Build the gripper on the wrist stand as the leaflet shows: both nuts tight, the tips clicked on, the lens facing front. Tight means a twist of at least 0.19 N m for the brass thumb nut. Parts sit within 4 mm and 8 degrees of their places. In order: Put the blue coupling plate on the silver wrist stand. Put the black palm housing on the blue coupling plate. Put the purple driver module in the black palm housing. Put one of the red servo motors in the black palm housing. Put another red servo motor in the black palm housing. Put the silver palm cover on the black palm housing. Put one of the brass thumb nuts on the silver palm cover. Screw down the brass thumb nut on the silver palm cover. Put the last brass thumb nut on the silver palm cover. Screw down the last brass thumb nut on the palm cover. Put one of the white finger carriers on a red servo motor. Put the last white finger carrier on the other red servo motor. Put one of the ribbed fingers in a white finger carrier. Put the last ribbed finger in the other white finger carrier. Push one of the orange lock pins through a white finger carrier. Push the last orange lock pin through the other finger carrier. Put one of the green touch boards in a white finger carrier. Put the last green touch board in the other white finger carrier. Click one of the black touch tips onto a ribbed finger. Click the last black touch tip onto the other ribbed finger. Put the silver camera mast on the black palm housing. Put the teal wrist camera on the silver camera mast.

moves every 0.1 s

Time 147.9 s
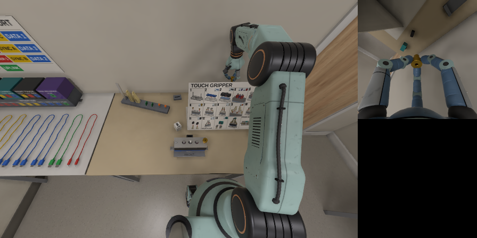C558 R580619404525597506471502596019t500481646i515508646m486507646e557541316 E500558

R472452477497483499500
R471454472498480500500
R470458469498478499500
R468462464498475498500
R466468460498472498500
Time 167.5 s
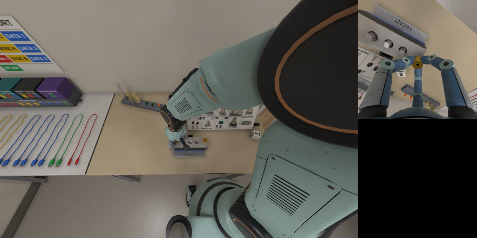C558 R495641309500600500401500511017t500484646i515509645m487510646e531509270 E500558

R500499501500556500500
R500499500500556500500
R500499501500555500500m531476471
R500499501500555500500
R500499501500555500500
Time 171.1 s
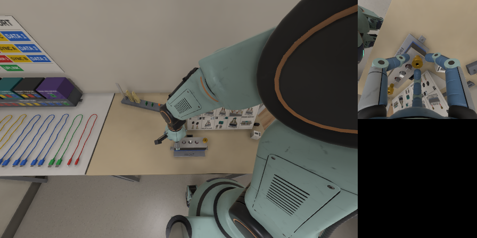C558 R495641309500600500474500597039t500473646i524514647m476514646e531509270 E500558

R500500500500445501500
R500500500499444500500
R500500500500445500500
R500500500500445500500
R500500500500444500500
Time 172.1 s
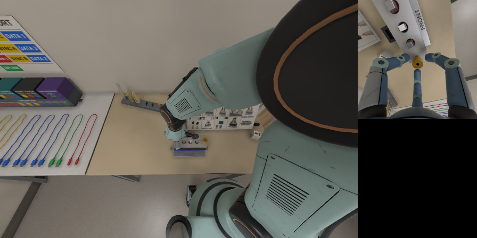C558 R495641309500600500429500430039t500473646i524514647m476514646e531509270 E500558

R500500500500445501500
R500500500500445500500
R500500500500444500500
R500500500500444500500
R500500500500449500500t500505500i495497500m505497500
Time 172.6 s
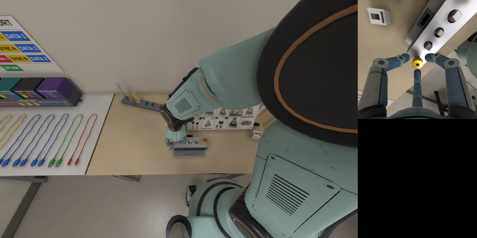C558 R495641309500600500524500403039t500473646i524514647m476514646e531509270 E500558

R500500500500469500500t500512500i489494500m510494500
R500500500500494500500i489494500m510494500
R500500500500523500500t500506500i495497499m505497500
R500500500500544500500t500507496i489494494m510494494
R500500500500554500500t500517490i477487484m522487485
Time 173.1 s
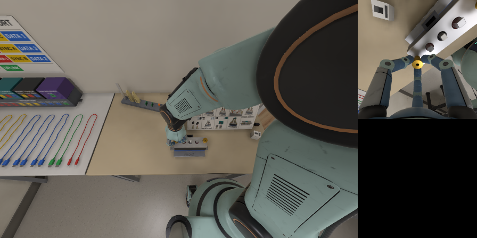C558 R495641309500600500518500402020t500483647i516508647m484510647e531509270 E500558

R500500500500556500500t500526483i466482472m532480473
R500499500501556500500t500528482i464482470m533479471
R500499500501554500500t500527483
R499499500500555500500t500526483i465484472
R499498501500555500500m532478472
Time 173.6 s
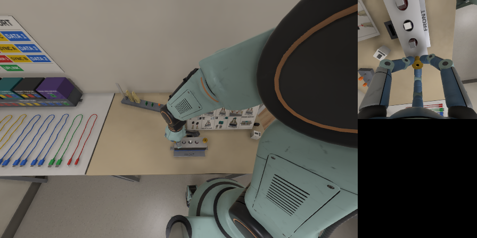C558 R495641308500600500425500434017t500484645i515506645m486510645e531509270 E500558

R500499501500556499500i464485472
R499499501500556500500
R499498501500555500500
R500498501500556500500
R500499501500555500500
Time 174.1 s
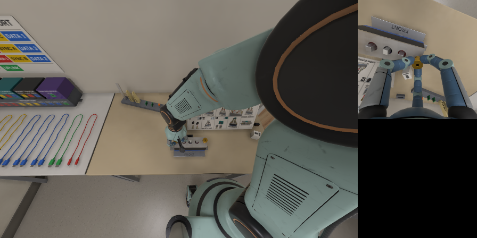C558 R495641308500600500405500531017t500485645i515506645m486510645e531509271 E500558

R500499501500555500500
R500498501500555499500
R500499502500556499500i463486472m532477472
R500499502500555500500
R501498501501554500500
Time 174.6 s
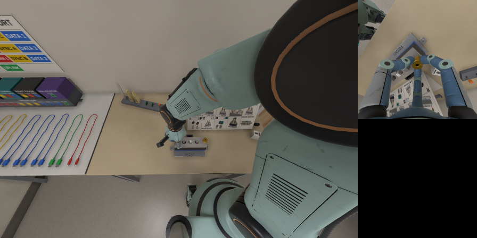C558 R495641309500600500479500598016t500484645i514506645m485509645e531509271 E500558

R501499501501555499500
R501499501500556500500
R502498501500555500500
R502499500500555500500i465487473m533478471
R501499500500555500500
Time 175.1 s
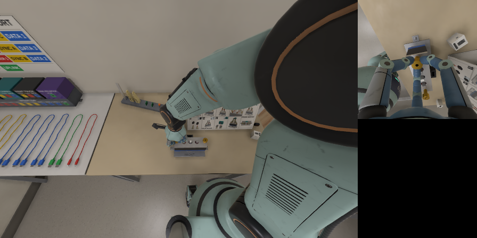C558 R495641309500600500573500568016t500484645i513507645m484508646e531509271 E500558

R502499500500555499500
R502499499500556499500
R501499499500555500500
R501499499500555500500
R501498498500551499500i467484474m535481471
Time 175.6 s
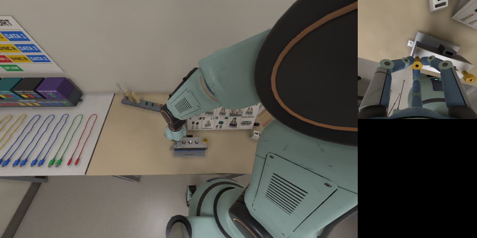C558 R495641309500600500596500472017t500484645i512509645m483507646e531509271 E500558

R500499498500532499500
R500499498500512500500
hold
hold
R500498499500501500500t500514493i481491489m520489488
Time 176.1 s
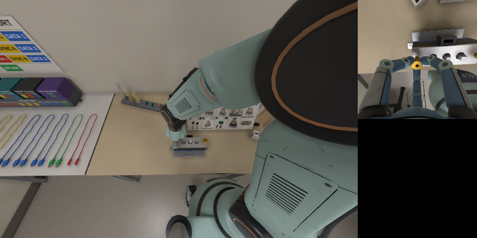C558 R495641309500600500584500446017t500484645i512508645m484508646e531509271 E500558

R500498499500498500500t500499500i499500500m501500500
R500499499500477500500t500498500i502501500m498501500
R500499499500456500500t500496500i503502500m497502500
R500500499500446500500t500493500i508504500m494504500
R500500499500444500500t500491500i509504500m494505500
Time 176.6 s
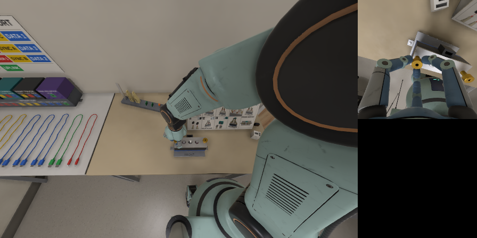C558 R495641309500600500600500496026t500479645i516511646m480510646e531509271 E500558

R500500499500445500500t500494501m497503500
R500500500500445500500m499502500
R500500500499444500500
R500500500499445500500
R500500501500445501500
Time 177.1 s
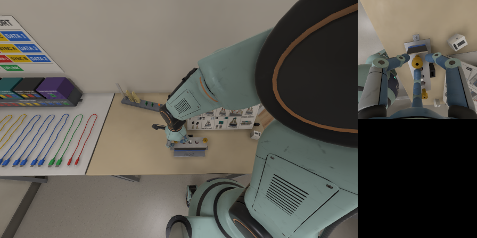C558 R495641308501600500555500584038t500473646i524514646m477513646e531509270 E500558

R500500500500444501500
R500500500499445500500
R500500500499444500500
R500500500500444500500
R500500500500445500500
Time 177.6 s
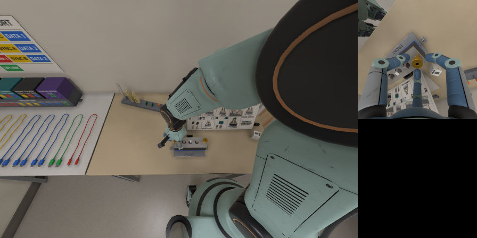C558 R495641309500600500454500589038t500473646i524514646m477513646e531509270 E500558

R500500500500445500500
R500500500500445501500
R500500500499445501500
R500500500499444500500
R500500500500444500500
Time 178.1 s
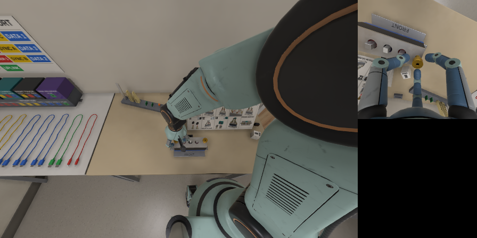C558 R495641309500600500400500507038t500473646i524514646m477513646e531509271 E500558

R500500500500444500500
R500500500500444500500
R500500500500444500500
R500500500500444501500
R500500500500445501500
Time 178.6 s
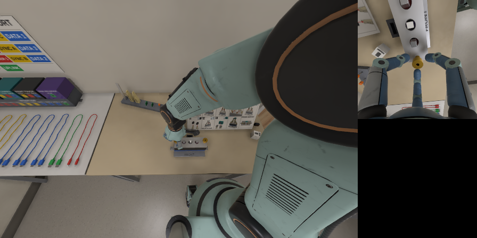C558 R495641309500600500445500417038t500473646i524514646m477513646e531509271 E500558

R500500500500445500500
R500500500500444500500
R500500500500444500500
R500500500500448500500t500505500i496498500m504498500
R500500500500470500500t500511500i491495500m510494500
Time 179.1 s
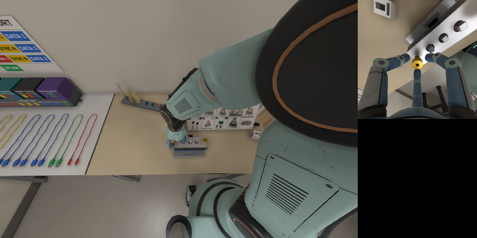C558 R495641309500600500542500409037t500474646i523514646m477513646e531509271 E500558

R500500500500494500500t500511500i491495500
R500500500500521500500t500510500i490494500m509495500
R500500500500541500500t500499500i496498500m500500499
R501500500500549500500t500506497i494497497m507495496
R500500500500551500500t500518490i479489486m522486486
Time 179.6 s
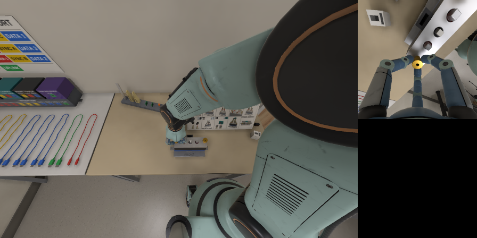C558 R495641309500600500502500400021t500482647i516508647m484510647e531509271 E500558

R499500500500552500500t500528483i468484475m533479474
R499500500500552500500t500530481i465482471m536477469
R500499500501551499500t500529481i465484471
R500499500500551499500i464486471m533476470
R499499500500552500500m532475470
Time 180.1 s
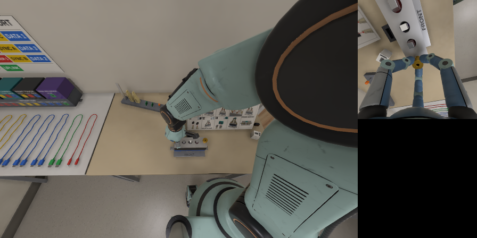C558 R495641309500600500419500442016t500485646i516505645m487511646e531509271 E500558

R499499500500551500500m532474470
R499499500500551500500i463487472
R499499501500548500500
R499499501500530500500i463488472
R499499501500511500500
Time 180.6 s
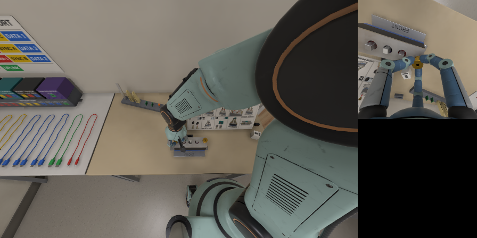C558 R495641308500600500402500521016t500485646i515505645m487511646e531509271 E500558

hold
Ri462488471m532474469
R499499501500502500500
R499499501500515500500
R500499502500528500500
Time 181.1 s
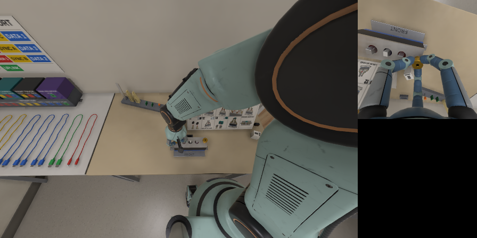C558 R495641308500600500405500532016t500485646i515506645m486510646e531509271 E500558

R500499502500535500500i463489472m532474470
R500499502500534500500
R500499502500522500500
hold
hold
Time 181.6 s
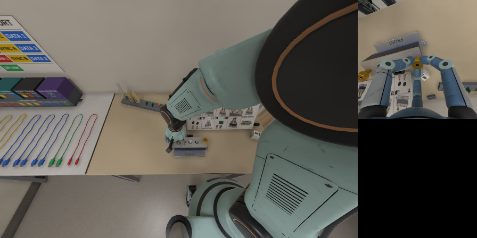C558 R495641308500600500429500571016t500485646i514508645m485509646e531509271 E500558

hold
hold
R501499502501515500500
R501499502501531500500
R501499502500537500500
